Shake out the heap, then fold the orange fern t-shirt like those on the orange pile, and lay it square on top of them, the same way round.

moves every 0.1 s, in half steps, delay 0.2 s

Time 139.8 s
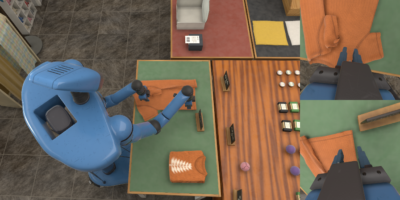C565 R553909432514599503496504400045e489879380 L478909449525597505496506400015e396894431

L509502573506500504500
L509506571507500508500
L508520569506498513500
L506532563505498515500
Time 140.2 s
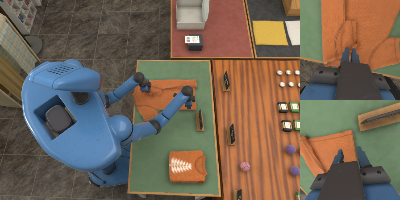C565 R553909432514599503496504400045e489879380 L480909466522597509497510401011e401893436

L503538541504498513500
L501538516505498509500
R499498498 L500536500
L497530490
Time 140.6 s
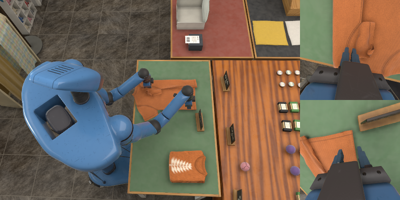C565 R553909432514599503496504400045e489879380 L481917477512598512497513401011e407891440

L496516480
L494506470500500500500
L495502466
L495500466
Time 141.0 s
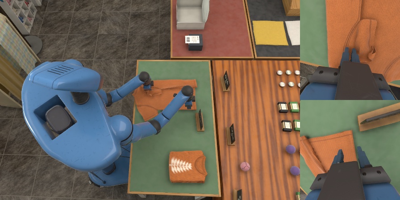C565 R553908432514599503496504400045e489879380 L481922474511598513497514401010e405892438

L493500466
L493500466
L493500466
L493502466
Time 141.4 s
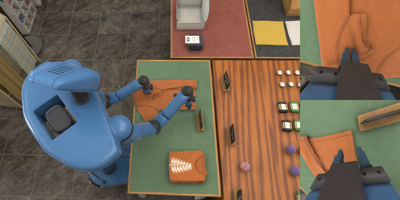C565 R553909432514599503496504400045e489879380 L479922467511598514497514401011e402893436

L493502466
L493500466500500500497
L493500466
L495498466498500501508
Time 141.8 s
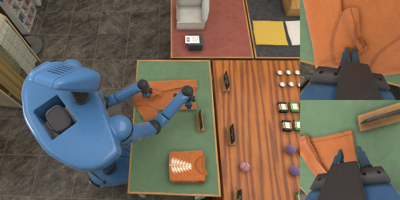C565 R553909432514599503496504400045e489879380 L478922459511598514497514401010e399893433

L496480463494500496500
L498460456492502488525
L496452438491502484500
L497454419491502484525
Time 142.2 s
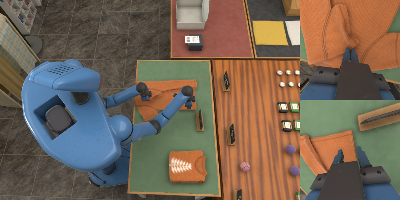C565 R553909432514599503496504400045e489879380 L477919451514598511497512401013e397894431

L497466406490502489500
L495482401490502495500
L496496404494500500500
L497504413497500503500
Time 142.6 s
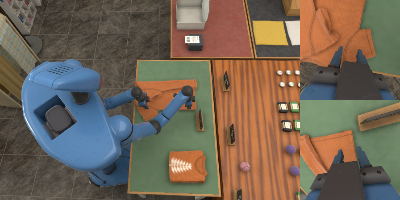C565 R553908432514599503496504400045e489879380 L476911432524597504496505400046e394894429

L498508435499500504500
L499510458500500506500
L499508479
hold
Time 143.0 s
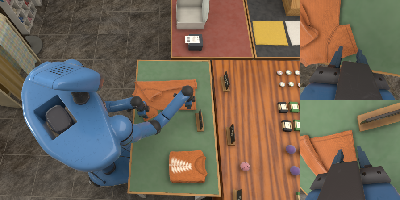C565 R553909432514599503496504400045e489879380 L476912416522597503496504400046e394894426

hold
hold
L500498513500500500503
L500496525500500500494
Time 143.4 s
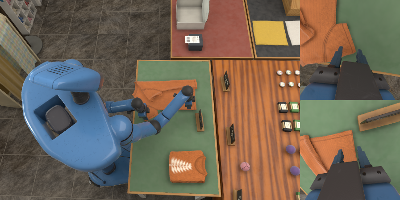C565 R553909432514599503496504400045e489879380 L476912414521598503496504400046e395894426

L502496537
L503498547500500500489
L502498558
L505496566500500500494
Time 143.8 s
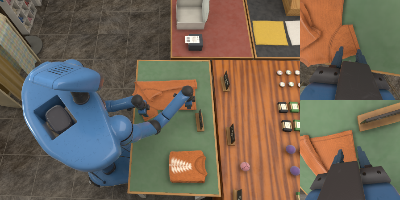C565 R553908432514599503496504400045e489879380 L476912421521598503496503400035e395894427

L505496572
L505498574501500502494
L509498577
L509498579503500501494
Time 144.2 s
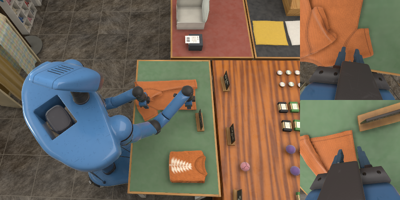C565 R553908432514599503496504400045e489879380 L477911436520598502496503400023e396894429

L509498579
L511500578501498502496
L511504578499500504500
L512508576500500506500
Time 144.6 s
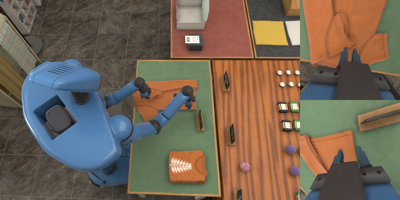C565 R553909432514599503496504400045e489879380 L479911453519598502496503400013e400893433

L510518570501500508500
L507528559499500511497
L504534537499500511507
L502534518501500510500
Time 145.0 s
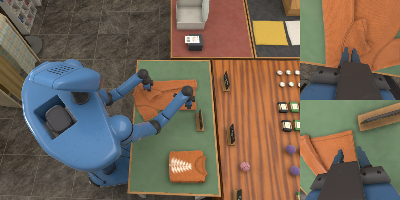C565 R553909432514599503496504400045e489879380 L481914470513599501496502400009e407891439

L500532506502498508500
L501526502502498506500
L500516506
L501504515
